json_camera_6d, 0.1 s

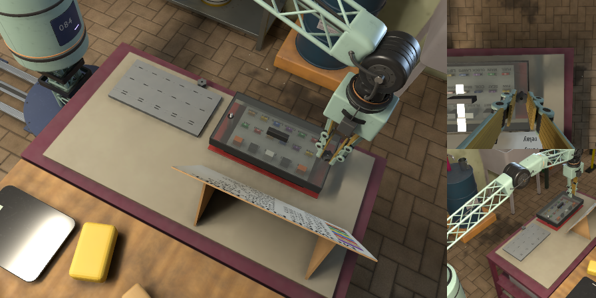R 276 9 978, -8 49 87, 82 53 -23, 25. Base. Camera 1800, 8 -49 -87
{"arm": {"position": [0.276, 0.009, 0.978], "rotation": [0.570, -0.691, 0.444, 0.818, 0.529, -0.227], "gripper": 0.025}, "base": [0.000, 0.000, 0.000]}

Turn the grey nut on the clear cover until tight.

{"arm": {"position": [0.276, 0.009, 0.978], "rotation": [0.666, -0.621, 0.413, 0.742, 0.609, -0.279], "gripper": 0.000}, "base": [0.000, 0.000, 0.000]}
